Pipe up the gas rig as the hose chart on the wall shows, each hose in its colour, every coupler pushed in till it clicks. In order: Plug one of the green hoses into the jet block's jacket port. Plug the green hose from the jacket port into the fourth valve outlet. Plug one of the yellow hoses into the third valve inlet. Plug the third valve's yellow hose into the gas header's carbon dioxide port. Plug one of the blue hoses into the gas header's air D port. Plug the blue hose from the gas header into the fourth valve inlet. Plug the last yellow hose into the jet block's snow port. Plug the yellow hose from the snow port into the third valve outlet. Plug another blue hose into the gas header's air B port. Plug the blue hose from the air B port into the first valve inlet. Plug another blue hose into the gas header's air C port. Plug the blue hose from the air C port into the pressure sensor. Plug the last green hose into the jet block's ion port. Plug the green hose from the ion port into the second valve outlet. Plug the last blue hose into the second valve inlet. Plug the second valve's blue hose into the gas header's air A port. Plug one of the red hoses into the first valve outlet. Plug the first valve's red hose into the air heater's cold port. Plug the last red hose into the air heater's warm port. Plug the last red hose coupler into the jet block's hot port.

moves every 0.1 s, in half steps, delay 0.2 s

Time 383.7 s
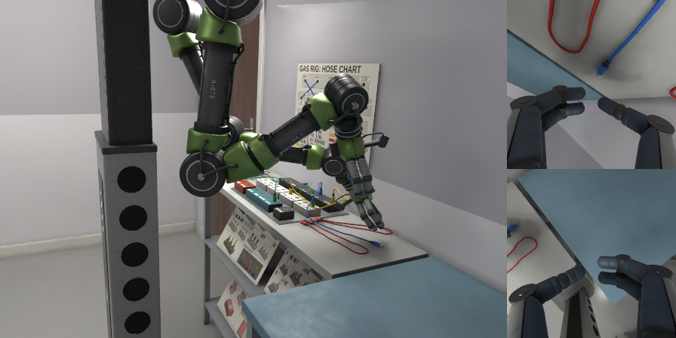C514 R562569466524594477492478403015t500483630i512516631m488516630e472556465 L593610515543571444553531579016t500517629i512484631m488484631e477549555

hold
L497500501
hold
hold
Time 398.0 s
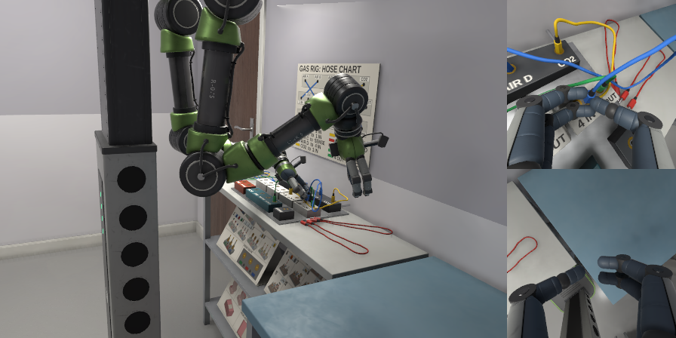C514 R561569466524594477492478403015t500483630i512516631m488516630e473556465 L548607579563571468473481406000t500507629i512487633m488499628e445557568

L467500494
L467500494
L472502497
L475506501
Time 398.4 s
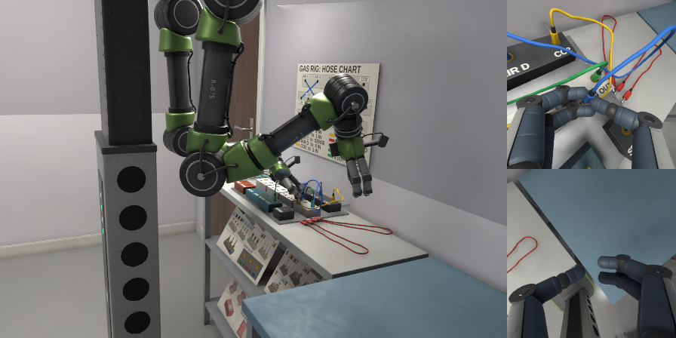C514 R561569466524594477492478403015t500483630i512516631m488516630e473556465 L542607578563571468473481406000t500507629i512487633m488499628e440557565

L479510503
L480510503
L489508503
L496502503
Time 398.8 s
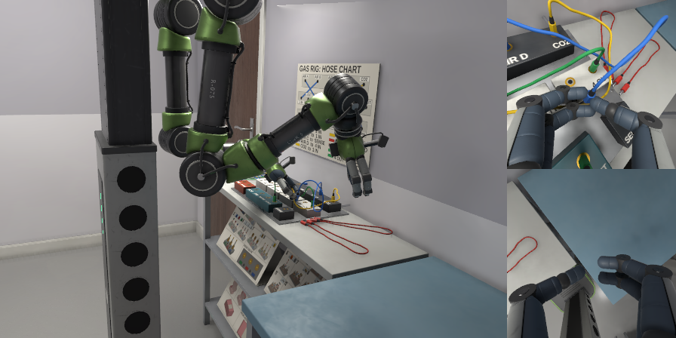C514 R561569466524594477492478403015t500483630i512516631m488516630e473556465 L538608578563571468472481406000t500507629i512487633m488499628e439557564

L503490504
L503478504
L500470504
L499466506
